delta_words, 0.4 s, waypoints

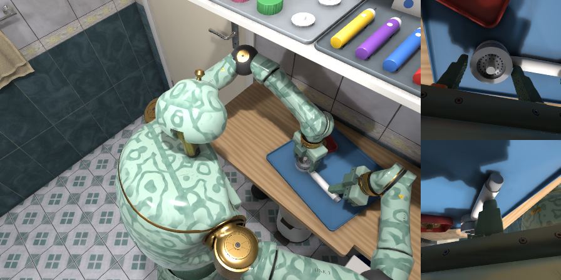R 302 888 399, -51 81 28, -47 1 -88, 0. L 232 885 513, -1 100 1, 47 1 -88, 72. Base. Camera 931, -9 81 58, 99 11 0

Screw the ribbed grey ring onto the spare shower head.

R left 1 down 5 tipaway 0 L right 0 ccw 8 B500500500
